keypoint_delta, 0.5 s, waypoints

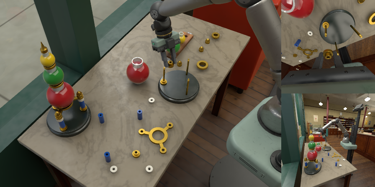R 100 895 911, 20 91 -35, 85 1 52, 31. Base. Camera 1085, -2 77 64, 100 3 0

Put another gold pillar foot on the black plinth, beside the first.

R577514568526501509501500510 B500500500
